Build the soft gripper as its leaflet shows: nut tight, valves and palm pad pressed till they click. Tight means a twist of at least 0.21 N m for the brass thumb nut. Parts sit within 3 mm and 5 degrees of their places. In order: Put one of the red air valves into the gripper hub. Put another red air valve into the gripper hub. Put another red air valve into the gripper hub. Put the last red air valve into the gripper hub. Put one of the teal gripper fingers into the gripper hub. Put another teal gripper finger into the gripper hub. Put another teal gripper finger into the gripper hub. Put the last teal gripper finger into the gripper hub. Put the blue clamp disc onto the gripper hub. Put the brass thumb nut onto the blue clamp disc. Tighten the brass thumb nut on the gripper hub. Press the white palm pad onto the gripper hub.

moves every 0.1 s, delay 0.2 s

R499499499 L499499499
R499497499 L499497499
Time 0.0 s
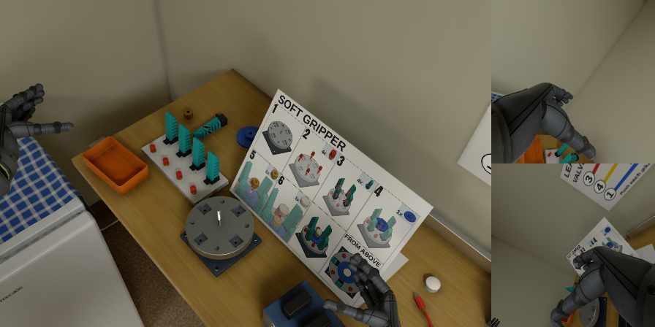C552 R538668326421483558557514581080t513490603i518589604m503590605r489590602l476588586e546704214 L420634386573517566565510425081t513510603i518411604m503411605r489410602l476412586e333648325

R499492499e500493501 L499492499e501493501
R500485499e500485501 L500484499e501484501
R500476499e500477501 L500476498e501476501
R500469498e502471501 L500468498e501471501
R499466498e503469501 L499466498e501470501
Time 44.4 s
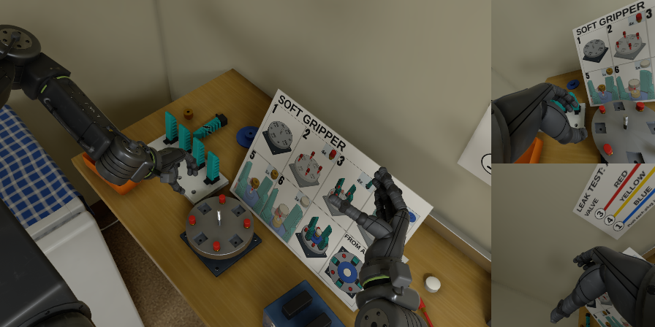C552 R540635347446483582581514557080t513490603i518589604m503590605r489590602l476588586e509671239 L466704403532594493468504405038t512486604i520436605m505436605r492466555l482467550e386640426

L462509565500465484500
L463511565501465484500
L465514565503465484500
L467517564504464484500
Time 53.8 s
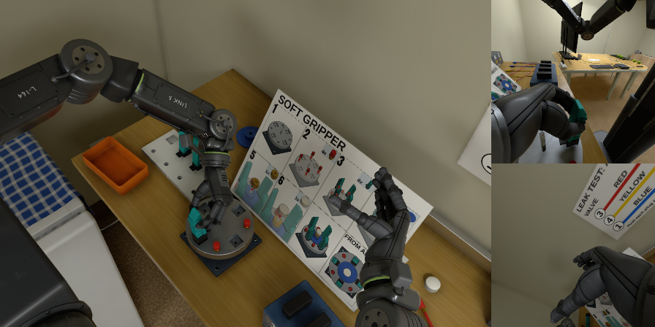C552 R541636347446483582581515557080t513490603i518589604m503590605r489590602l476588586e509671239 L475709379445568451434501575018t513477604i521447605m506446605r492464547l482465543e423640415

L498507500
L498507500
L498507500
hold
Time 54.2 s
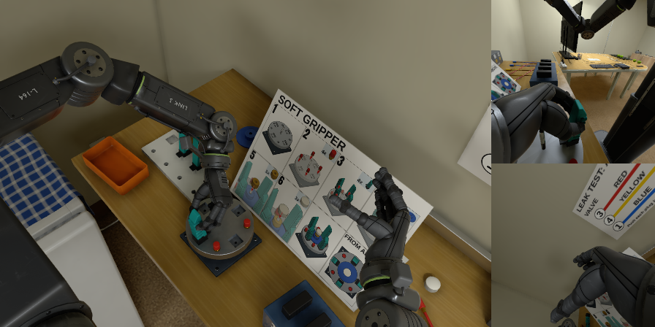C552 R541636347446483582581515557080t513490603i518589604m503590605r489590602l476588586e509671239 L475711379445568451434501575018t513477604i521447605m506446605r492464547l482465543e424641414

hold
hold
Lt501483495i498508497m499508497
L499499500t500494499i499503499m500503499
Lt500501500i500499500m500499500
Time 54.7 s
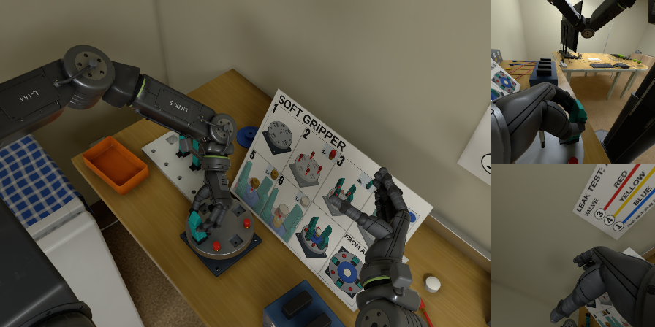C552 R540635347446483582581514557080t513490603i518589604m503590605r489590602l476588586e509671239 L474712379445568451434501575018t513477604i521447605m506446605r492464547l482465543e424643414

L498497500t500501500m500499500
L498491500t500501500i500498500m500498500
L498483500t500502500i500498500m500498500
L498473499t500505500i500494500m500494500r500501501l500500501
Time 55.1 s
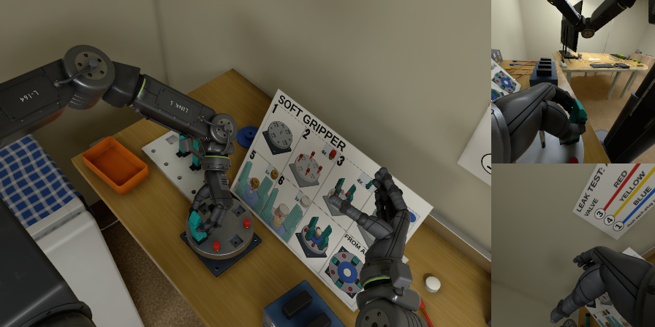C552 R541636347446483582581515557080t513490603i518589604m503590605r489590602l476588586e509671239 L475712379445568451434501575022t513479605i520445605m506445606r492464547l482465543e424642414

L498467500500499500500t500507500i500492500m500492500r500501504
L495467506500490500500t500505500r500501503l500502504
L492472514499480500500r500501505l500501503
L487481522499469500500r500501504l501501505
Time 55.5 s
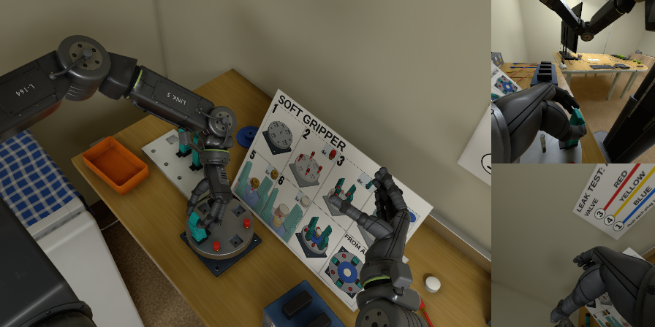C552 R541636347446483582581514557080t513490603i518589604m503590605r489590602l476588586e509671239 L474706379445568451434501575032t513484605i520439605m506439606r492465549l481465543e422638416

L483489528499463500500r500501504
L481495532499460500500r500500502l501501502
L481499533499459500500r500500501l500500501
L481502533498459500500r500500501l500500501
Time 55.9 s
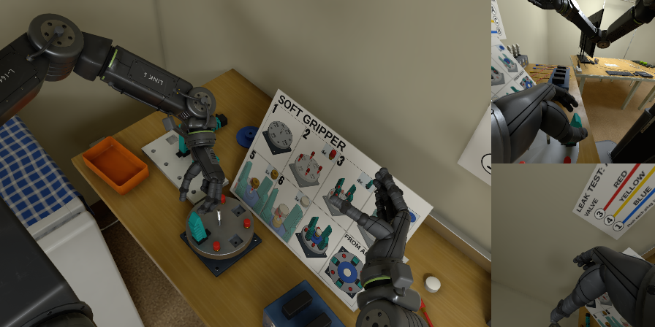C552 R541636347446483582581514557080t513490603i518589604m503590605r489590602l476588586e509671239 L472699384460568439417501555038t513486605i520436605m506436606r492466554l482467548e408632423

L481504532498458501500l500500501
L481505531498458500500
L481505531499458500500
L481506530499459500500
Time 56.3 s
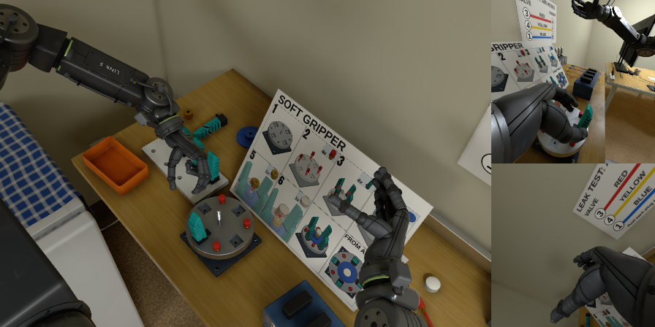C552 R540635347446483582581514557080t513490603i518589604m503590605r489590602l476588586e509671239 L468699394491567426401501513038t513486605i520436605m506436606r492466555l482467550e387630427

L481506530499459500500
L483507529499459500500
L483507529499459500500
L483508528499459500500
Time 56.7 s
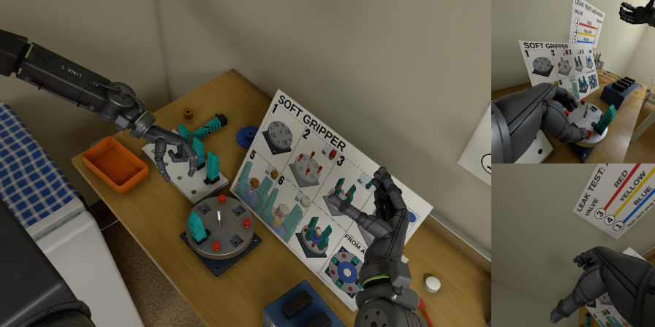C552 R540635347446483582581514557080t513490603i518589604m503590605r489590602l476588586e509671239 L463701404524566429405501469038t513486605i520436605m506436606r492466556l482467550e369632425

L483509528499458500500
L483509528500458500500
L484509528500458499500
L485508528500458499500
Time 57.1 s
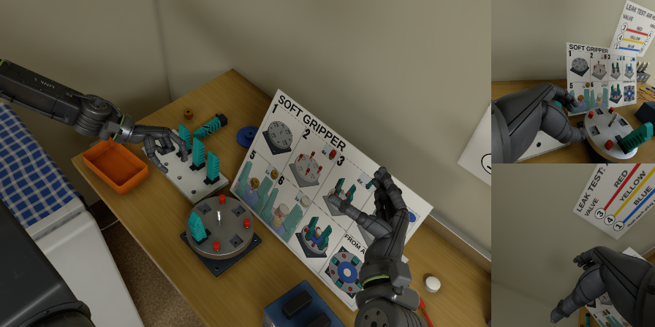C552 R540635347446483582581514557080t513490603i518589604m503590605r489590602l476588586e509671239 L459703414553565446428500431038t513486605i520436605m506436606r492466556l482467550e355638420

L487508528500458498500e499515496
L488509527500458498500
L489510526500458498500
L491511525501458498500
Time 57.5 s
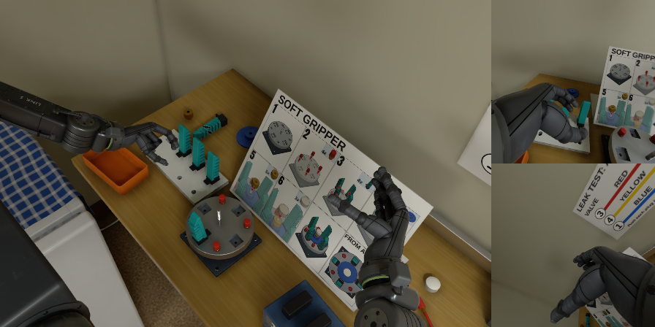C552 R540635347446483582581514557080t513490603i518589604m503590605r489590602l476588586e509671239 L455706424571565474466500406038t513486605i520436605m506436606r492466556l482467550e349644416

L492512525501458499500
L494512525501458499500e528539496
L495512524500460499500e528545491
L497511519500467499500e523544487
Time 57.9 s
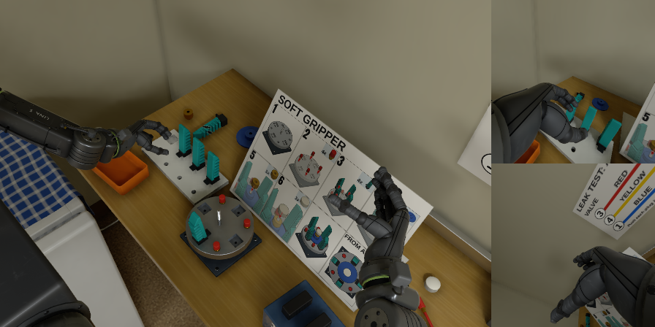C552 R540635347446483582581514557080t513490603i518589604m503590605r489590602l476588586e509671239 L451710434576564508511500401038t513486605i520436605m506436606r492466556l482467550e354651416

L505508511500477499500e518547480
L508505506500484498500e509564460
L503505507500486499500e505572444
L495507509500485500500e505569439
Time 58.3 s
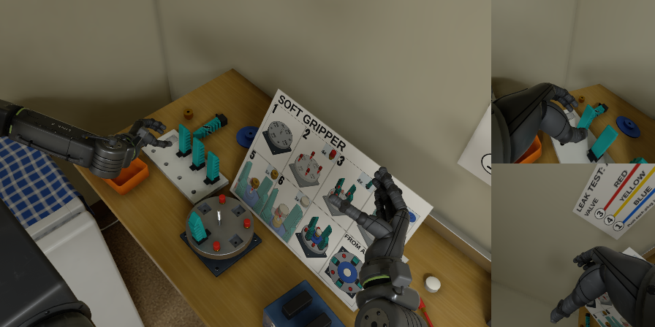C552 R540636347446483582581515557080t513490603i518589604m503590605r489590602l476588586e509671239 L450713441569563536546500411038t513486605i520436605m506436606r492466556l482467550e361663413

L492507511501485500500e512557443
L494509510501486500500e519546449
L502511510501489500500e525536459
L507513510501492500500e527526468
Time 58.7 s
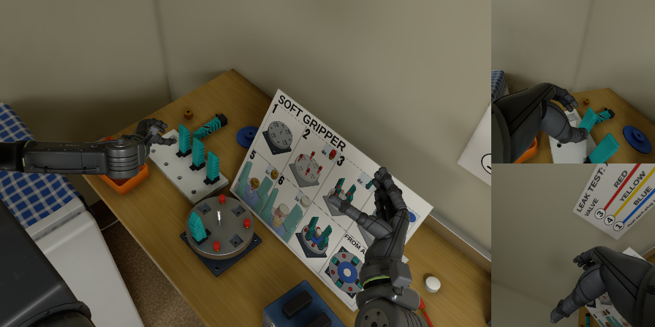C552 R540635347446483582581514557080t513490603i518589604m503590605r489590602l476588586e509671239 L451714444563563545558499419038t513486605i520436605m506436606r492466556l482467550e363684397

L508511507e522516480
hold
L502502501500499500500
hold
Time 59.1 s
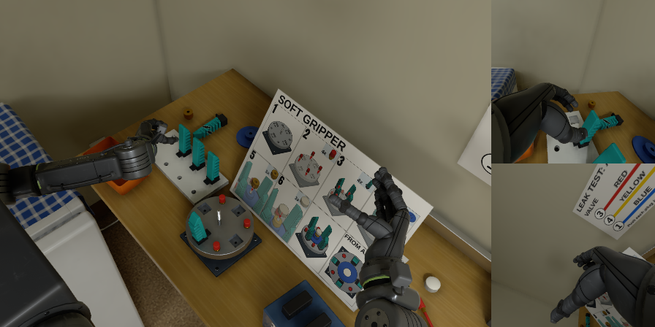C552 R540636347446483582581515557080t513490603i518589604m503590605r489590602l476588586e509671239 L452718448558563552566500425038t513486605i520436605m506436606r492466556l482467550e370693387

L499500500
hold
hold
L500500500
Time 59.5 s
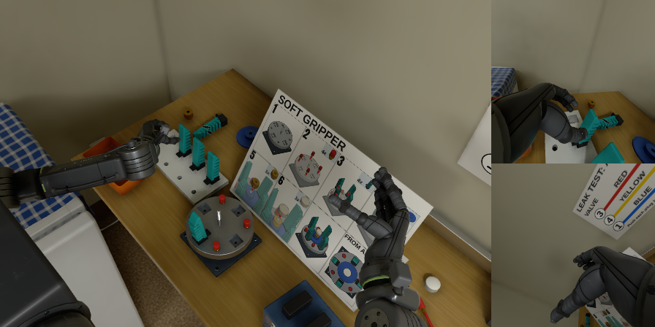C552 R540635347446483582581514557080t513490603i518589604m503590605r489590602l476588586e509671239 L452718448558563552567500426038t513486605i520436605m506436606r492466556l482467550e371694385

L504504503e508504495
L508508508e515508491
L513513511e522510487
L514515513e525510487
L514515512e523506491
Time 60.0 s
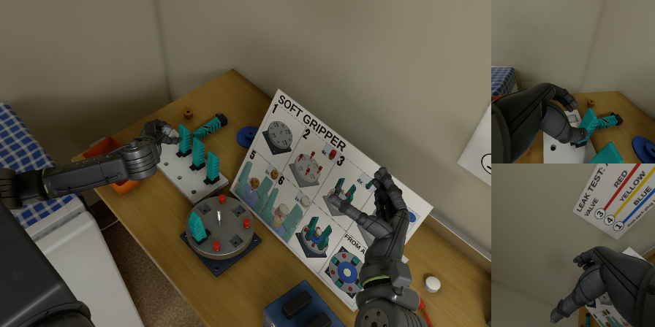C552 R540635347446483582581514557080t513490603i518589604m503590605r489590602l476588586e509671239 L454719449558563552567500426038t513486605i520436605m506436606r492466556l482467550e373695384

L511512510
L507508506
hold
hold
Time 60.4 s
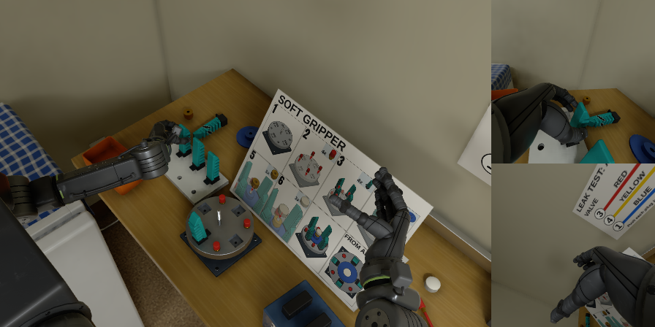C552 R541636347446483582581515557080t513490603i518589604m503590605r489590602l476588586e509671239 L458724453558563552567500426038t513486605i520436605m506436606r492466556l482467550e380697381

hold
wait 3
L498499501
hold
hold
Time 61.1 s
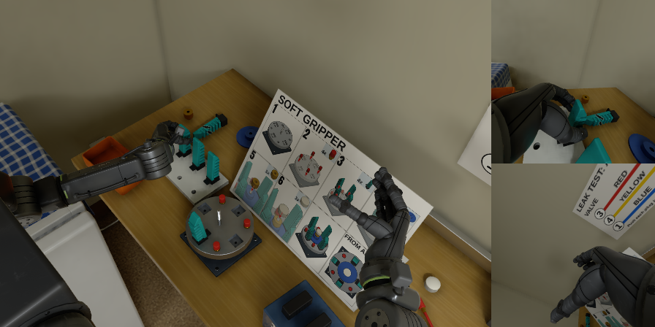C552 R540636347446483582581515557080t513490603i518589604m503590605r489590602l476588586e509671239 L459725454558563552567500426038t513486605i520436605m506436606r492466556l482467550e382697381

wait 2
L499500500t500494500i499506500m500507500
L499501500t500488500i499511500m500512500
Lt500488500i500512500m500512500
Lt500495500i500505500m499507499
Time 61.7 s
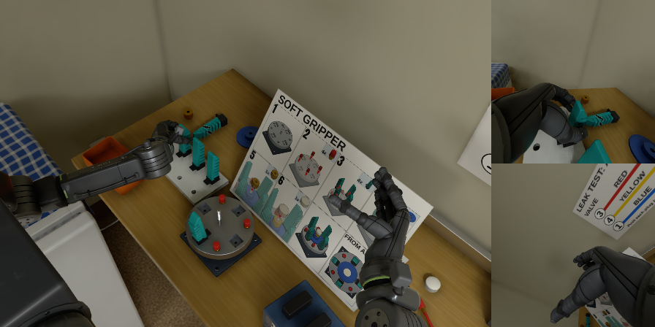C552 R540636347446483582581514557080t513490603i518589604m503590605r489590602l476588586e509671239 L459725454558563552567500426036t513485605i520437605m506437606r492466556l482467550e381697381

Lt500499499i500501500m499503499
Lt501489496i499504498m499505497r500500499l500500499
Lt501480493i499508497m500509496r500500497l500500498
L499498499t502476492i499510497m500511495l501500498
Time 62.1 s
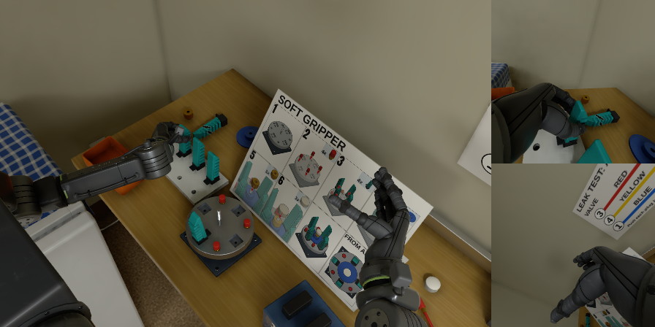C552 R540635347446483582581514557080t513490603i518589604m503590605r489590602l476588586e509671239 L459725454558563552567500426021t513479605i520445606m505446606r492466556l482467550e381697381

L499489499500501499500l501500498
L498478497500503499500m499512495r500500498l501500498e497501497
L495465488500510499500r500500498e483501494
L492456476500518500500r500500498l500500498
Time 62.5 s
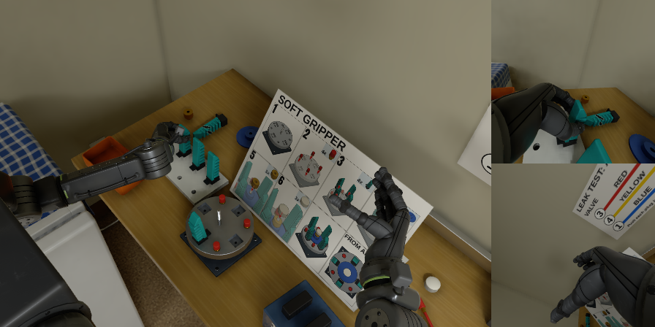C552 R541636347446483582581515557080t513490603i518589604m503590605r489590602l476588586e509671239 L459725454558563552567500426018t513477604i520446605m506446605r492466553l483467548e381697381

L490454461501526500500
L491455449501530500500i498510496r500500498l500500498
L494459441501532500500e447484507
L499463437500533500500e453481511
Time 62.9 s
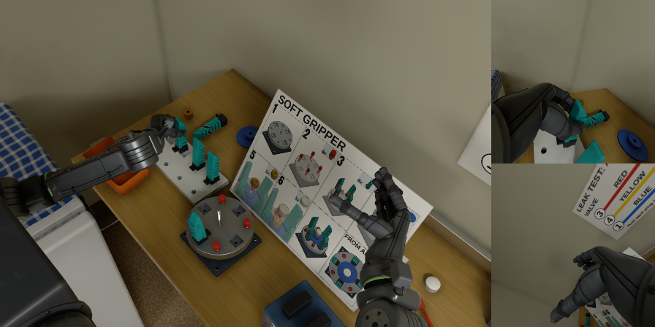C552 R541636347446483582581515557080t513490603i518589604m503590605r489590602l476588586e509671239 L458713448565563543555500417018t513477604i520446605m506446605r492466551l482467546e373697380

L505467435500534500500i499510497r500499498l500499499e462480514
L511470434500534500500e472481515
L517474433500534500500e484484517
L523477434499533500500e496487519
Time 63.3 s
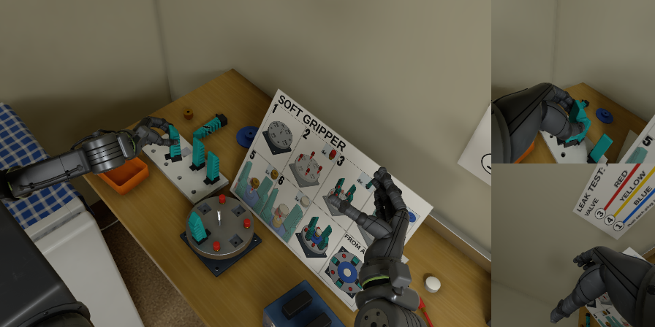C552 R540635347446483582581514557080t513490603i518589604m503590605r489590602l476588586e509671239 L458701429575563519524501403018t513477604i520446605m506446605r492466549l482467544e358692382

L529480436499533500500e508491520
L535483438499533500500m499511495r499499499l500499499e519495521
L541488441500534499500e530498521
L546494444500534499500e539500521
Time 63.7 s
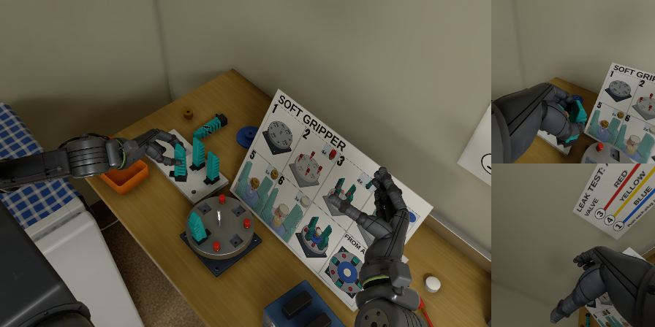C552 R540635347446483582581514557080t513490603i518589604m503590605r489590602l476588586e509671239 L465693407577563492489501401018t513477604i520446605m506446605r492466548l482466544e355688387

L552503449500534499500
L554512454500534500500
L550527463499533500500
L542538473500531500500
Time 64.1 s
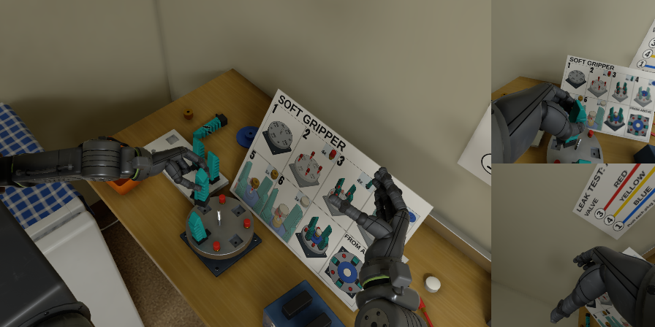C552 R540636347446483582581515557080t513490603i518589604m503590605r489590602l476588586e509671239 L479691389569563466455501411018t513477604i520446605m505446605r491465547l482465543e366688393

L527541485499523500500
L514535494
L504523499
L500512500
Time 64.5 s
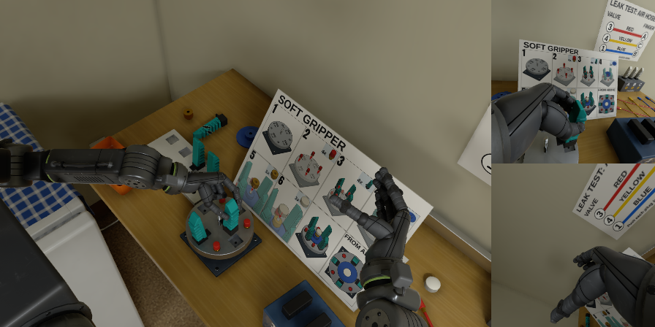C552 R541636347446483582581515557080t513490603i518589604m503590605r489590602l476588586e509671239 L493701378554563444428500431018t513477604i520446605m505446605r491465547l482465543e378687398

hold
hold
hold
hold
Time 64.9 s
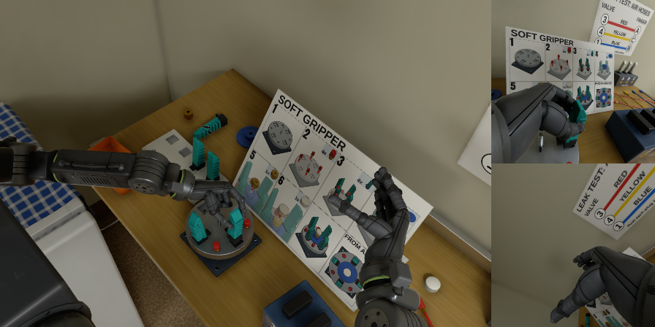C552 R540635347446483582581514557080t513490603i518589604m503590605r489590602l476588586e509671239 L494707378551563441425500434018t513477604i520446605m505446605r491465547l482465543e379687398

L499502500501501499500
L499505500
hold
hold
L499501500500500499500
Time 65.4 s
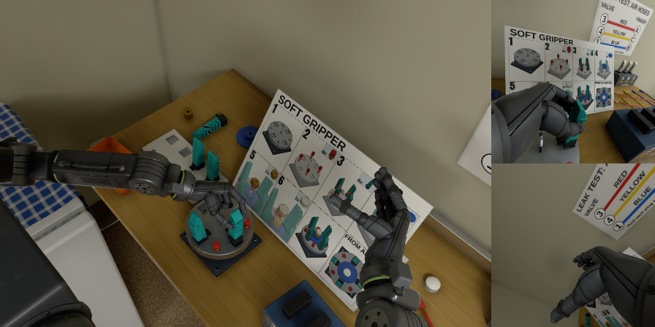C552 R540636347446483582581514557080t513490603i518589604m503590605r489590602l476588586e509671239 L494708378551563442424501435018t513477604i520446605m505446605r491465547l482465543e379687398

hold
hold
hold
hold
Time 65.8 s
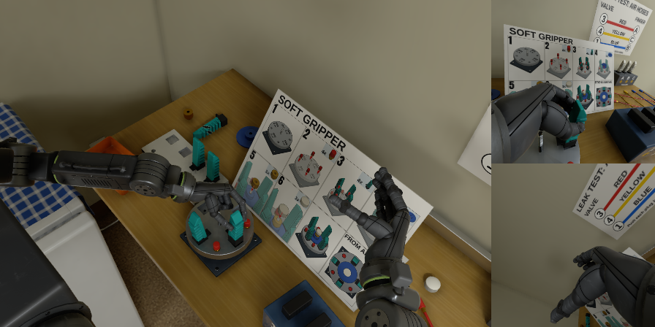C552 R540636347446483582581515557080t513490603i518589604m503590605r489590602l476588586e509671239 L494709378551563442424501435018t513477604i520446605m505446605r491465547l482465543e379687398

L499501499
L499503499500501500500
L499505499
L498506499
L498507499
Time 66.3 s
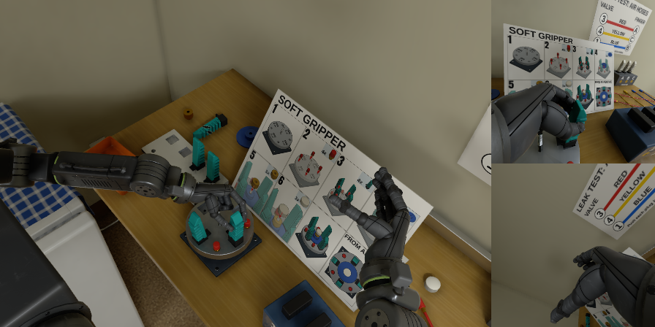C552 R540636347446483582581514557080t513490603i518589604m503590605r489590602l476588586e509671239 L495709378551563441424501435018t513477604i520446605m505446605r491465547l482465543e379687398

L498507499
L499505500
hold
hold
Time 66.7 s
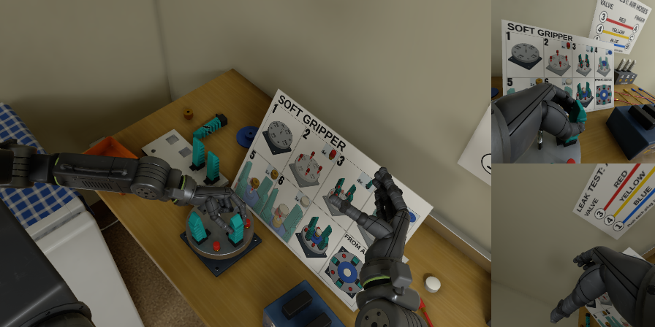C552 R540636347446483582581514557080t513490603i518589604m503590605r489590602l476588586e509671239 L494712378551563441424501435018t513477604i520446605m505446605r491465547l482465543e379687398

hold
L498499500t500483495i498508498m500508498r500499500
L498498500t500494498i499503499m500503499
Lt500501500i500499500m500499500r500501500
L499497500t500501500i501499500r500501500
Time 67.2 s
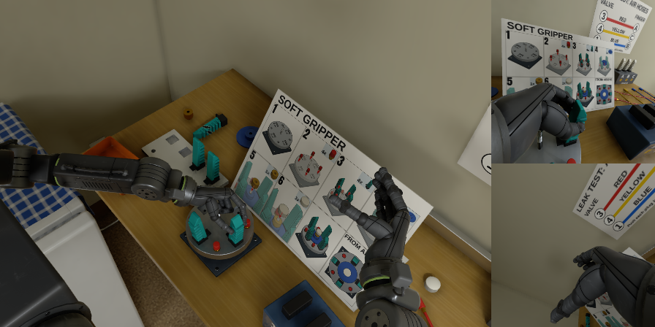C552 R540636347446483582581514557080t513490603i518589604m503590605r489590602l476588586e509671239 L495712378551563441424501435018t513477604i520446605m505446605r491465547l482465543e379687398

L499491499t500501500i501498500m500498500
L499482499t500502500i500498500m500498500
L498472499t500505500i500495500m500494500r500500501l500500501e503492509
L498466501501501501500t500507500i500492500m500492499r500502502
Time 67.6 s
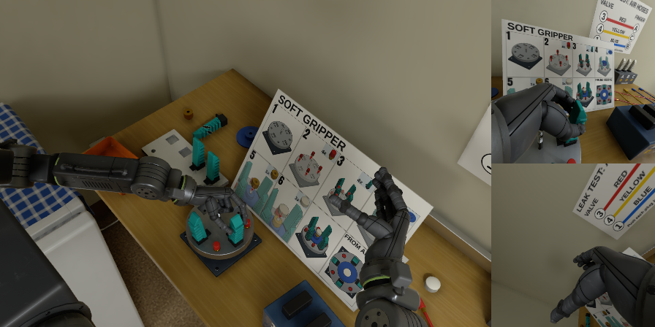C552 R540636347446483582581514557080t513490603i518589604m503590605r489590602l476588586e509671239 L494711378551563441424501435023t513479604i520444605m505444606r491465547l482465543e379687398

L496466506507507505500i500494500r500501505l500501503
L492471512515515510500t500503500l501502505
L488480519522521514500i500499500m500499500r500500503
L484489524526525515500r500500502l500500503
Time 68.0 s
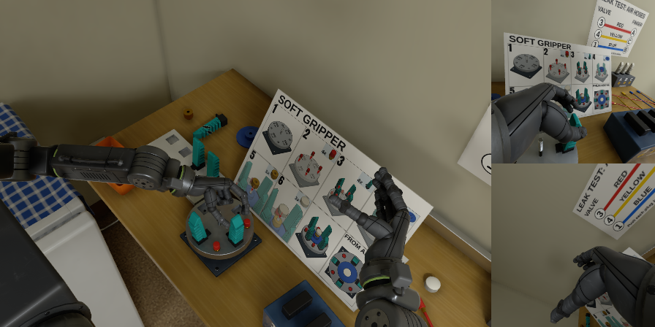C552 R540635347446483582581514557080t513490603i518589604m503590605r489590602l476588586e509671239 L494702378549564441423501436036t513485604i520437605m505437605r492467549l482465544e380684401

L482497527528527515500r500500502l500500501
L481501528530528513500l500500502
L481504528531528511500r500500502
L481506527532528509500
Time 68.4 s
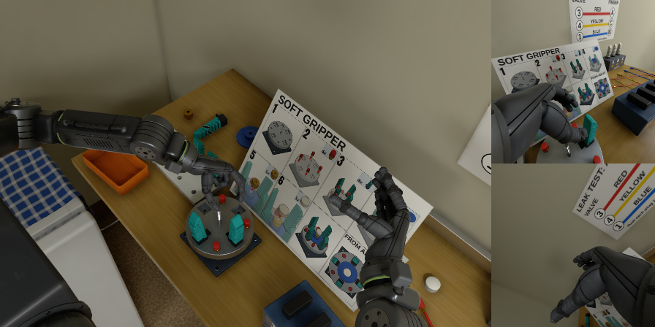C552 R541636347446483582581515557080t513490603i518589604m503590605r489590602l476588586e509671239 L490698385525584452410502457038t512486604i520436605m505435605r492467553l482467548e384671413

L481508526533527506500
L481510526533527504500
L481511526533527501500
L481512526533527498500
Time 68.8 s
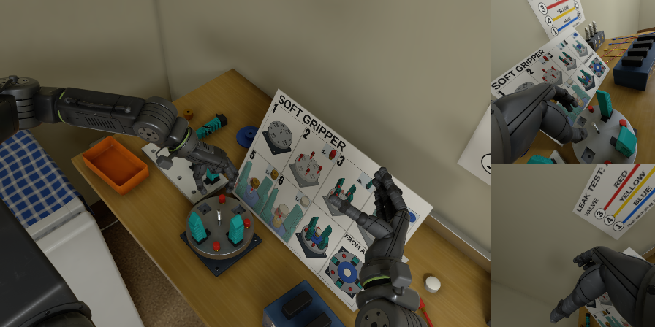C552 R540636347446483582581514557080t513490603i518589604m503590605r489590602l476588586e509671239 L483701394504598479401501487038t512486604i520436605m505435605r492467555l482467550e385662418

L480513525533528496500
L481514525532528493500
L481515526531527491500
L481517527531527488500
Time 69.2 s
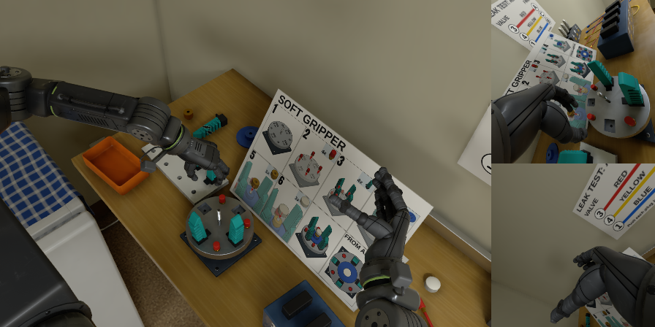C552 R540636347446483582581514557080t513490603i518589604m503590605r489590602l476588586e509671239 L478705404504599514401501517038t513486604i520436605m505435605r492467555l482467550e381658420

L482518527530527486500
L483519527529527484500
L486521528527527482500
L490522528525526481500
